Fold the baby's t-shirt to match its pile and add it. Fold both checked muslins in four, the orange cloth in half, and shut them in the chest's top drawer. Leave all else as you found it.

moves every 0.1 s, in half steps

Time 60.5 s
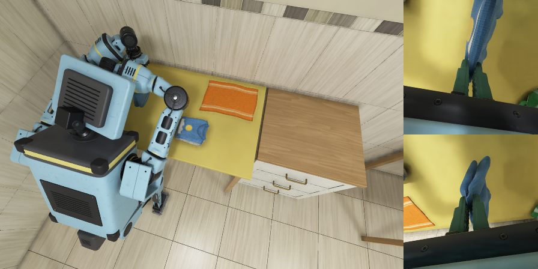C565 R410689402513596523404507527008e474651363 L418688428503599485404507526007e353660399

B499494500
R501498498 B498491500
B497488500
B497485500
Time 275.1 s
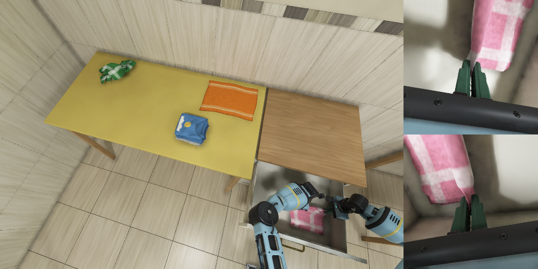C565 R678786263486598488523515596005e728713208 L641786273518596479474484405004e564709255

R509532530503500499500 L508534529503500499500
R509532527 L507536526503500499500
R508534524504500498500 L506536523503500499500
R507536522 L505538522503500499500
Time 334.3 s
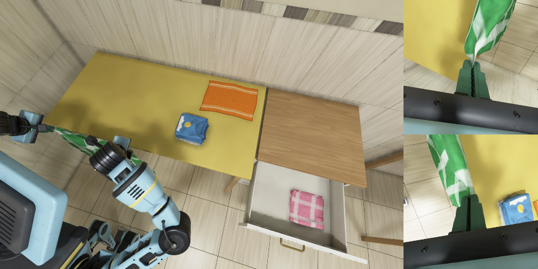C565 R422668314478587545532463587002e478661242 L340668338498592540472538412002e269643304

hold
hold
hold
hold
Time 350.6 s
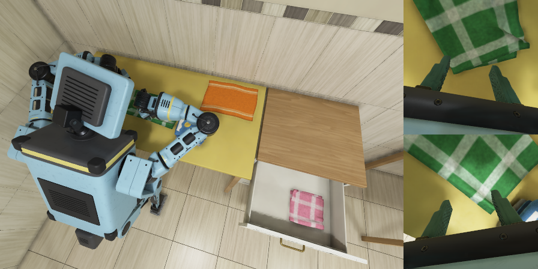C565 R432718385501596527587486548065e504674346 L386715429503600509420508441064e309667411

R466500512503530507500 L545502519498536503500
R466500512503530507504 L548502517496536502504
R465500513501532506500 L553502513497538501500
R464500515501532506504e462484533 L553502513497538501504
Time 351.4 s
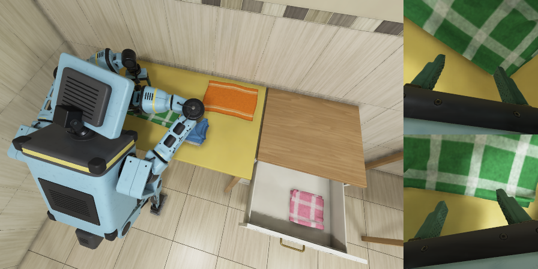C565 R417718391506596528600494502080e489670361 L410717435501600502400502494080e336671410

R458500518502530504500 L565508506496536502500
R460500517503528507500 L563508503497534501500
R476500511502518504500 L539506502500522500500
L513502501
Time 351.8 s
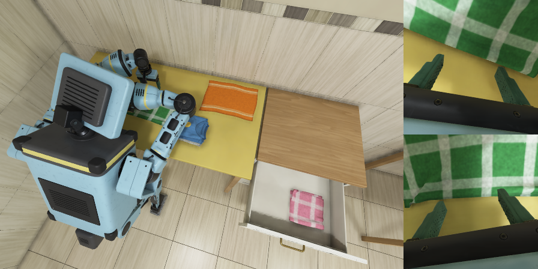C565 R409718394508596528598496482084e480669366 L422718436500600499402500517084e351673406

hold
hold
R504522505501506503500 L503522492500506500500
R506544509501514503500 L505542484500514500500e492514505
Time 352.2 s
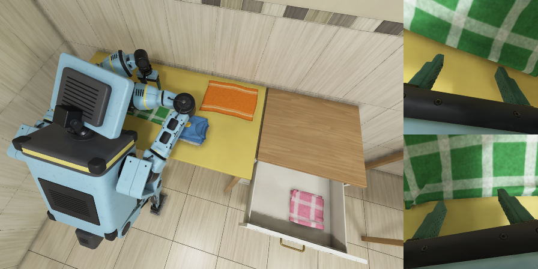C565 R409720394508596528598497480084e480670366 L422720435500600500402500519084e351674406

R506552509501516503500 L505552484500516500500
R505550508502516504500 L503550488500516500500
R504552505501514503500 L503552492500514500500
R502552501501510503500 L502552497500512500500
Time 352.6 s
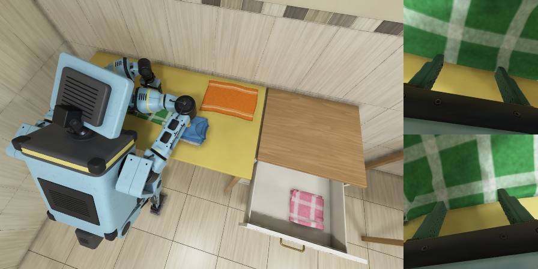C565 R410731396510596527595499469084e481676368 L423731432500600500405500531084e351679407

R500550500 L501552498
R500548500500502500500 L501548498
R500530500 L499530497
hold
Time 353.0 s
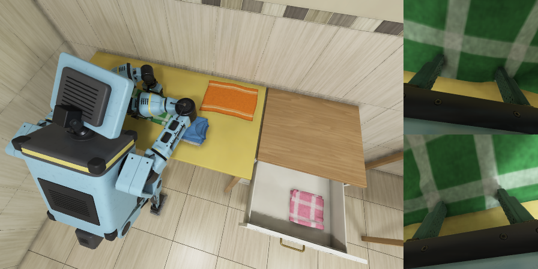C565 R410740396510596528594500466084e480682368 L423740432500600500406500533084e351684408

L499506502
hold
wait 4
R500504500500500500490 L499506502500502500490
R500504500500500500490 L499506502500502500490
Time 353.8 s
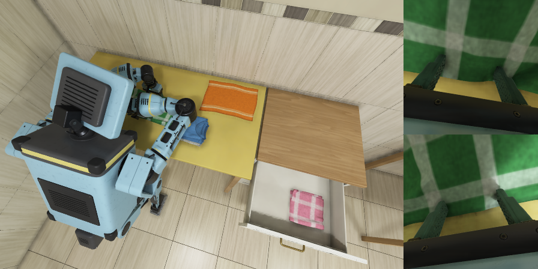C565 R410740396510596528594500466074e481682368 L423740432500600500406500534074e350684408

hold
R500504500498498499497 L500506500498500499497
hold
hold
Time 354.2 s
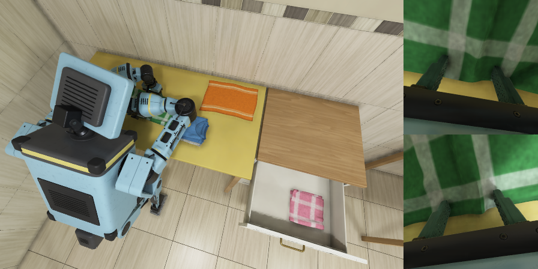C565 R410740396510596528594500466071e480682368 L423740432500600500406500534071e350685408

R501504498500500500490 L500506500500500500490
hold
R502504501498500499497 L502506501500500500497
hold
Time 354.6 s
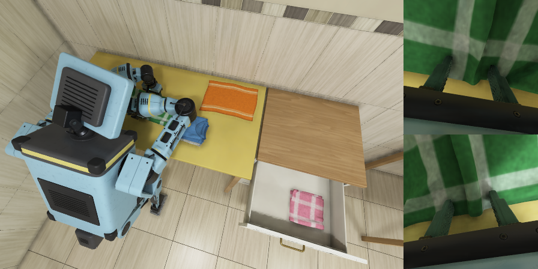C565 R410740396510595528594500466058e480682368 L423740432500600500406500534058e350684408

hold
R503504499499500502490 L500506500498500499490
hold
R500504500 L500506500500500500497
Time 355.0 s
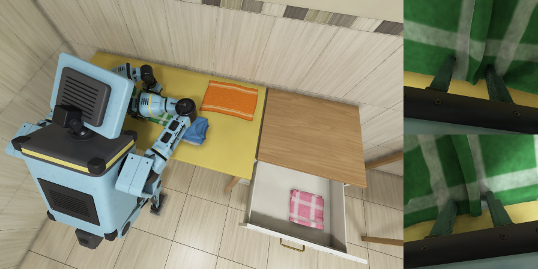C565 R410740396509596528594501466048e481682368 L423740432500600500406500534046e350685408

hold
hold
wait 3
L502506501498500499503
hold
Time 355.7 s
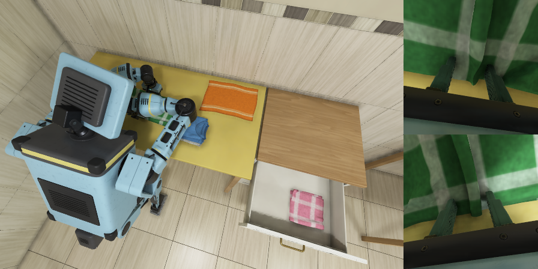C565 R410740396510596528594500466048e481682368 L423740432500600500406500534049e350685408

L500506500500500500497
hold
hold
hold
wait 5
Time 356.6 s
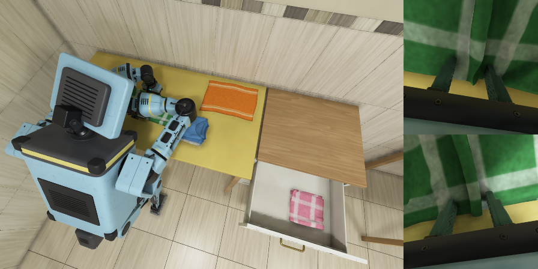C565 R410740396510596528594500466048e481682368 L423740432500600501406500534046e350684408

L500506500498498499503
hold
L500506500499500502497
hold
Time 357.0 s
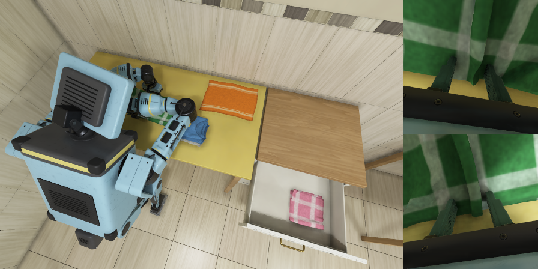C565 R410740396510596528594500466048e481682368 L423740432500600500406500534046e350685408

hold
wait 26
R500504500500500500490 L500506500500500500490
R500504500500500500490
R500504500498498499494
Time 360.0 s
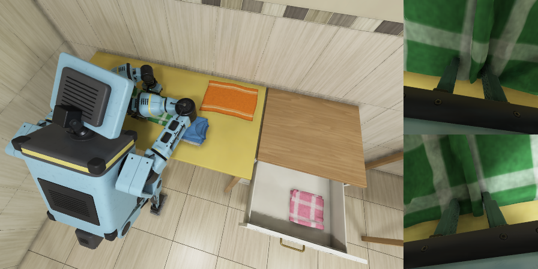C565 R410740396510595528594500466039e480682368 L423740432500600500406500534037e350685408

L500506500498500499497
R500504500500500500500
hold
hold
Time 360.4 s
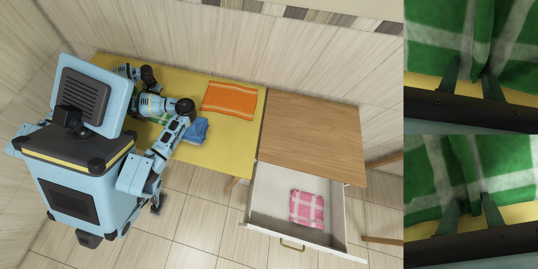C565 R410740396510595528594500466036e480682368 L423740432500600500406500534034e350685408

R503504499498500499490 L500506500500500500490
R503504499498500499490e500496500
R500504500499500502497e501494498 Le502496501
hold
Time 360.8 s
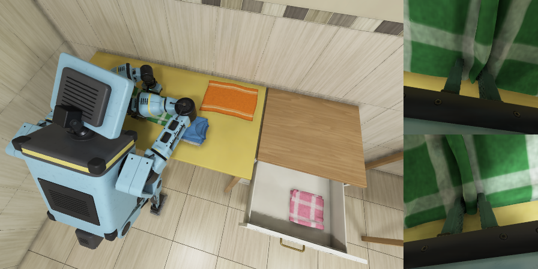C565 R410740396510596528594500466024e480681368 L423740432500600500406500534024e350684408

hold
R500504500498498499490 L500506500499500502490
hold
R502504501500500500500 L500506500500500500500
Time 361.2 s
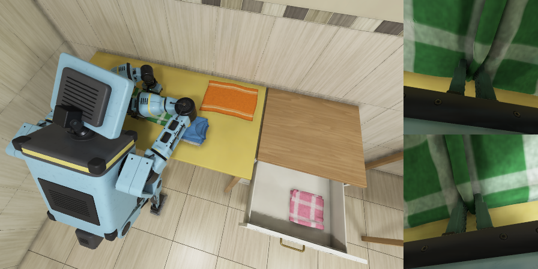C565 R410740396510596528594500467015e480681368 L423740432500600500406500534015e350684408

R502504501500500500493 L500506500500500500493
R500504500500500500493 L500506500500500500493
R500504500500500500494 L502506501498500499495
R500504500498500499494
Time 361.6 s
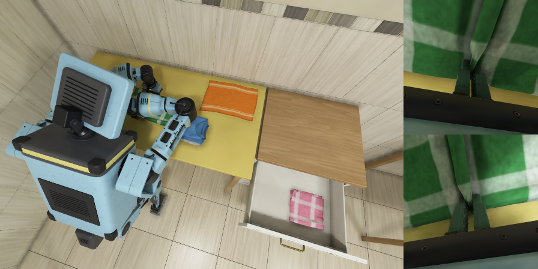C565 R410740396510595528594500466010e480681368 L423740432500600500406500534003e350684408

R502504501498500499495
R502504501500500500495
R500504500499500502495
hold
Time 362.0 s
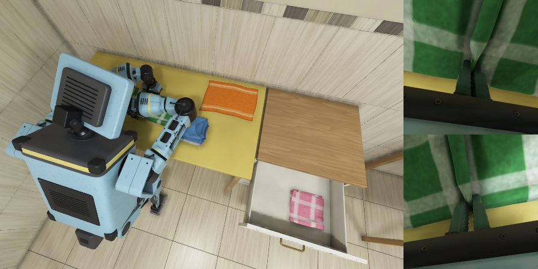C565 R410740396510596528594500466009e480681368 L423740432500600500406500534003e350684408

hold
R502482501 L502482501
R502458501 L502460501
R500446500 L500446500
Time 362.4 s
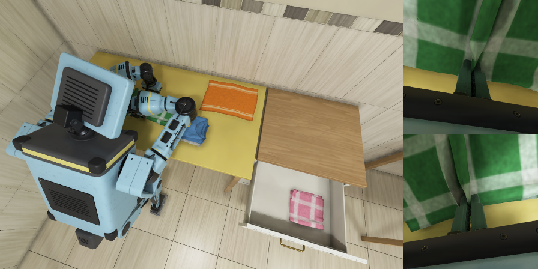C565 R410736396510596527594500466004e481679368 L424736432501600500406501534003e350682408

R498446499 L498446499
R500446500 L499446502
R500446500500500500490 L502448501e507466493
R500446500500498500500 L500444500
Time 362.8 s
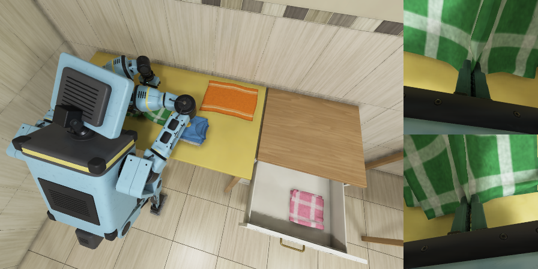C565 R410724396509596527594500466004e481672367 L423724432501600500406501534003e351676407

R501446498 L497444501502498501500
R503444499500496500500 L496446502502494501500
R504444498500492500500 L496446502500492500500
R505450496500490500500 L494450501500492500500
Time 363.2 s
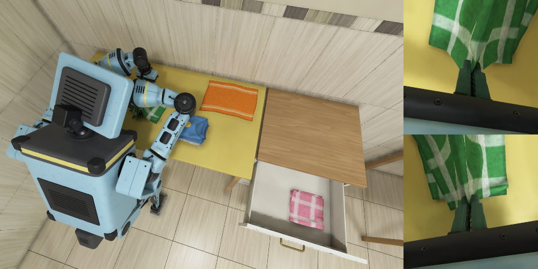C565 R411712396508596528595500470004e481666365 L423712432500600500405500530003e351669405

R506456494500490500500 L493456500499490502500
R508460495500484500500 L486460500499484502500
R510464495500478500500 L481464500500478500500
R510468495500472500500 L476466501500472500500e476474501
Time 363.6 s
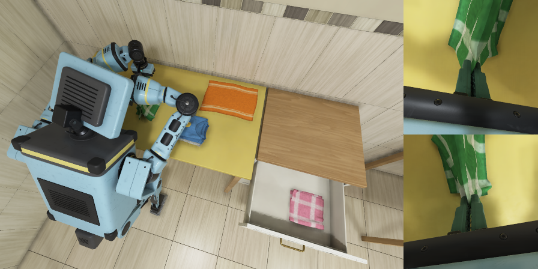C565 R413703395505596529598501481004e484663362 L420703432500600500402500519003e350665405

R513472494500468500500e519494481 L471472500500468500500
R515474495498468499500 L469474499500466500500
R514478497500468500500 L471478498500468500500
R513484499500468500500 L472484499499470502500
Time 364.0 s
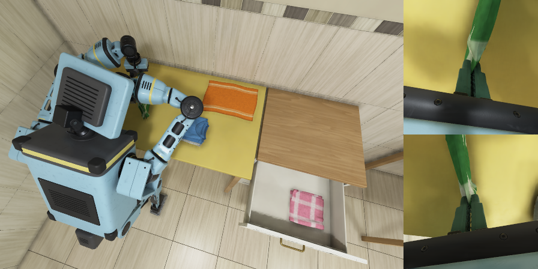C565 R415697394498596529600500506004e489663358 L413697432501600500400501494003e343661406

R512486500500470500500 L473486497499470502500
R511488502500472500500 L476488494500470500500
R512490503500472500500 L474488493500472500500
R512490503500470500500 L474490493499472502500
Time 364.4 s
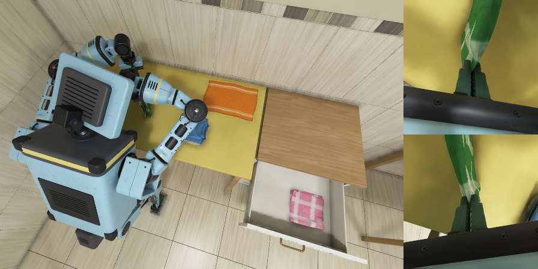C565 R418694394492596528596500528004e492665356 L408694431501600500404501472003e337659407

R512490503500470500500 L475490491499470502500
R511492505500472500500 L476492489500472500500e473486501
R510494507498472499500 L475492491500472500500
R510494507498472499500 L476492489500470500500
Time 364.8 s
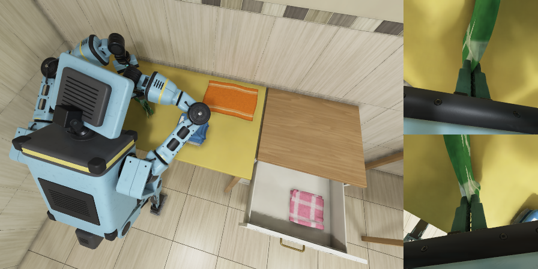C565 R421692395486596526588500548004e495667355 L402692429501600500412500452003e330657407

R509494508500472500500 L477494488500470500500
R509494508500470500500 L477494488499472502500
R509496508500470500500 L478496486499472502500
R508496510500472500500 L478496486500472500500
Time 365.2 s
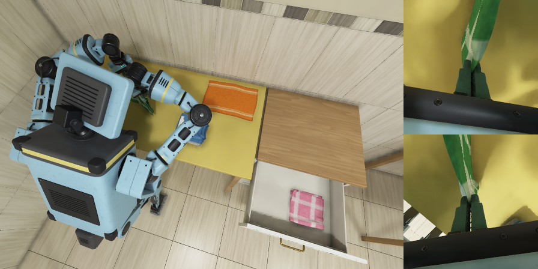C565 R423691397481596522575500566004e496670354 L397691426500600500425500434003e325656407

R507496512500472500500 L479494484500470500500
R504496512500470500500 L480494483499470502500e478482493
R504496512500470500500 L482496484499472502500e478484493
R504496512500472500500 L482496484500472500500
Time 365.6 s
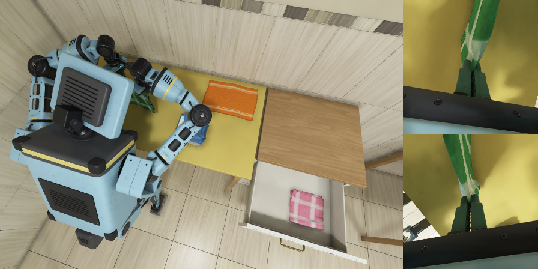C565 R424690400476596517558500581004e496672355 L393690422500600500442500419003e319653407

R505496515500472500500 L483496482500472500500
R503498514500470500500 L483496482500470500500
R503498514500472500500 L486498481499470502500
R502498516500472500500 L486498481499472502500
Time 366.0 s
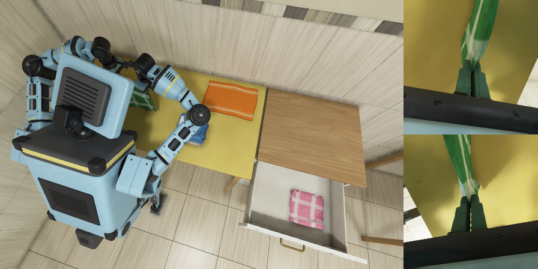C565 R425689403473596512539500592004e494674357 L390689418500600500461500408003e315652406

R500498514500472500500 L486500481502474501500
R499500509500482500500 L492500487502484501500
L498500496500494500500
hold
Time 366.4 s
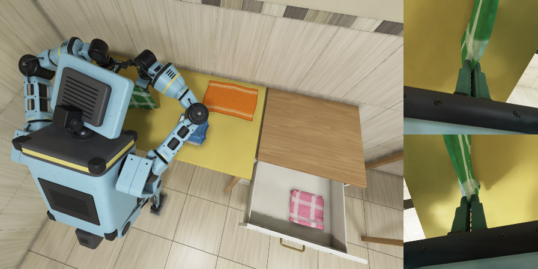C565 R424689405471595508527500596004e493675359 L388689415500600500473501404003e313651405

hold
hold
hold
hold
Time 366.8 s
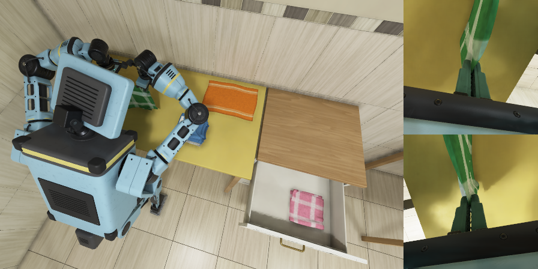C565 R424689405471595508527500596004e493675359 L388689415500600500473500404003e313651405

hold
hold
hold
hold
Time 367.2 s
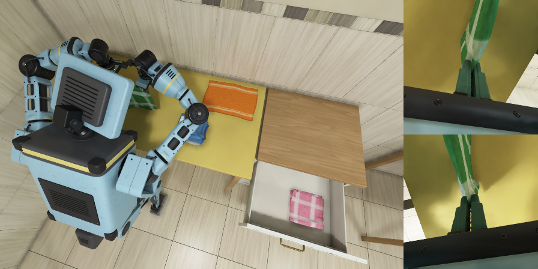C565 R424689405471595508527500596004e493675359 L388689415500600500473500404003e313651405

hold
hold
hold
hold
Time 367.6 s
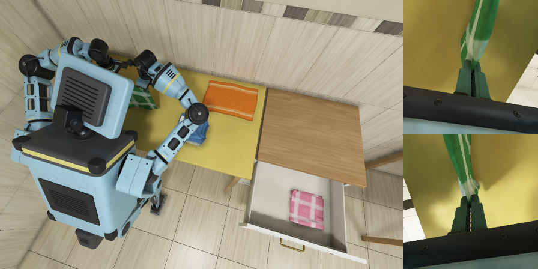C565 R424689405471595508527500596004e493675359 L388689415500600500473500404003e313651405

hold
hold
hold
hold
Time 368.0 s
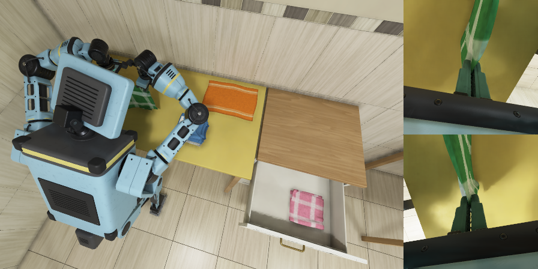C565 R424689405471595508527500596004e493675359 L388689415500600500473500404003e313651405

B499500500
B496497500
B491493500
B485488500
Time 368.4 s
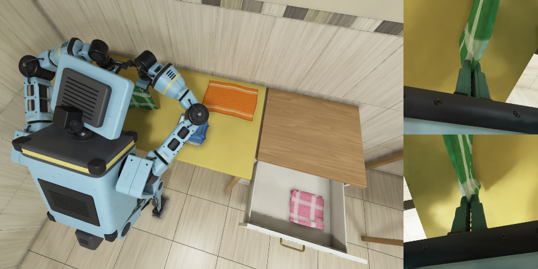C565 R425689403472596508527500596004e493675357 L388690414500600500473500404003e314651403

B479484500
R502498497 B474480500
B469476500
B465473500
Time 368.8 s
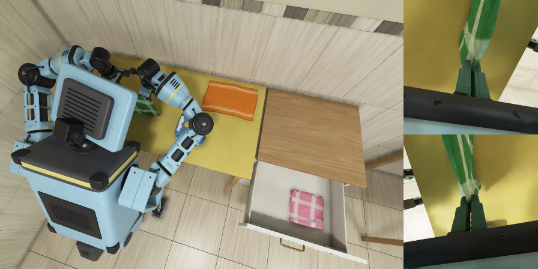C565 R430689390471596508527500596004e499675344 L394689401500600500473500404003e319651390

B461469500
B458467500
B455465500
B453464500
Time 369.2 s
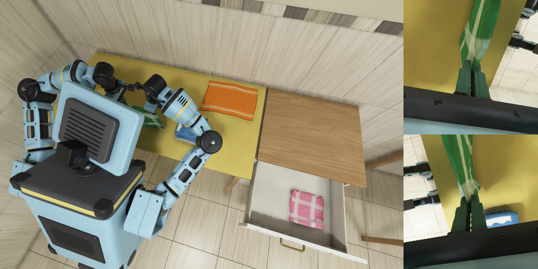C565 R439689368471595508527500596004e507675322 L403689379500600500473500404003e327651369

B452463500
B452463500
B453464500
B454465500
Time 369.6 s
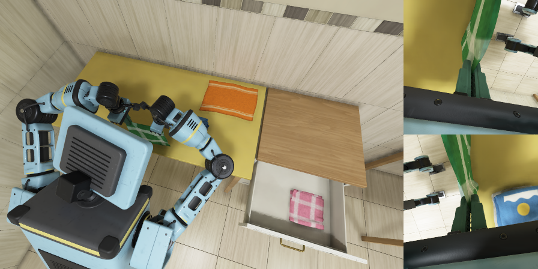C565 R449689343471595508527500596004e517675297 L412689354500600500473500404003e337651344

B456466500
B459468500
B463471500
B467474500
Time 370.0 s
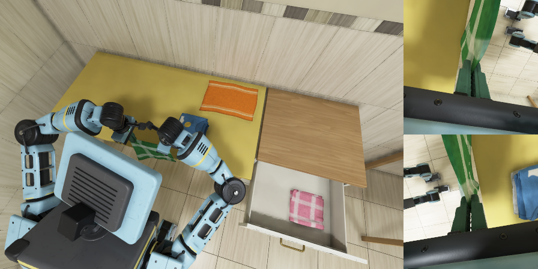C565 R458689321471595508527500596004e526675276 L421689332500600501473501404003e346651322

B471477500
B476481500
B481485500
B486490500
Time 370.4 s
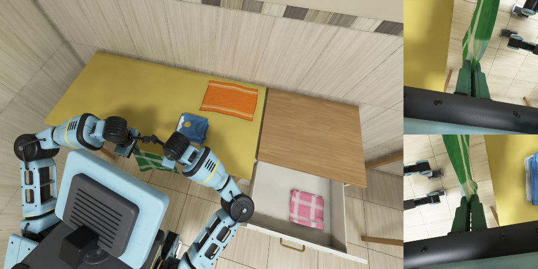C565 R463689308471595508527500596004e531675263 L426689319500600501473501404003e351651309

B493495500
hold
B500498500
B500496500
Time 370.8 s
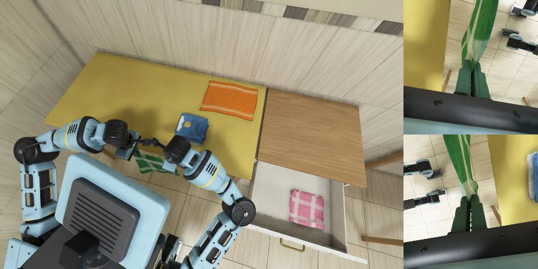C565 R464689307471596508527500596004e532675261 L427689317500600500473500404003e352651307

B500494500
B500492500
B500489500
B500487500
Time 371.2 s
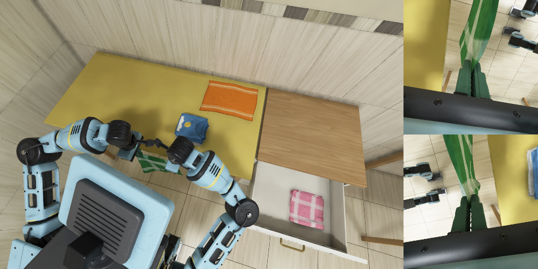C565 R467689306471596508527500596004e535675260 L430689316500600500473500404003e356651306

B500485500
B500483500
B499481500
B499480500
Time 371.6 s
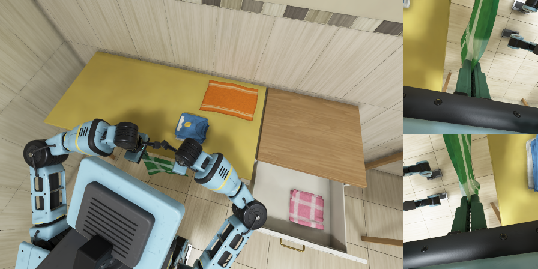C565 R474689304471596508527500596004e542675258 L438689314500600500473500404003e363651304

B500478500
B500476500
B500475500
B500473500
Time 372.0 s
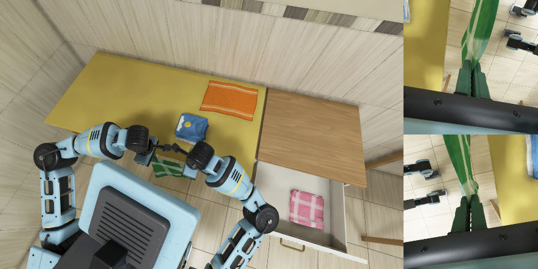C565 R484689301471596508527500596004e552675255 L448689311500600500473500404003e373651301

B500471500
B500469500
B500468500
B500467500
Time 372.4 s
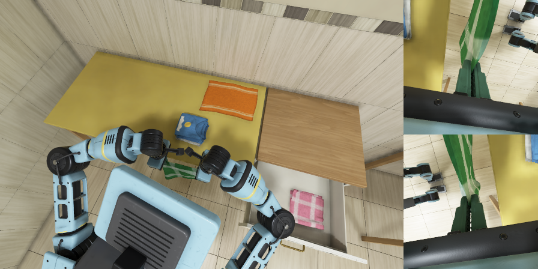C565 R497689297471596508527500596004e565675251 L460689308500600500473500404003e385651298

B500466500
B500465500
B500464500
B500463500
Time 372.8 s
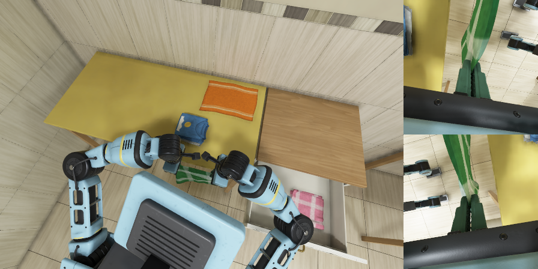C565 R512689293471595508527500596004e580675247 L475689303500600500473500404003e400651293

B500462500
B500461500
B500460500
B500460500
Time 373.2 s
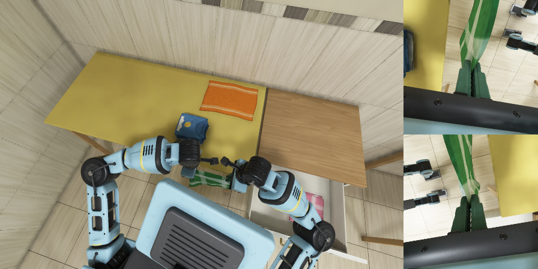C565 R528689288471596508527500596004e597675242 L492689299500600500473500404003e417651289

B500461500
B500461500
B499460500
B499460500
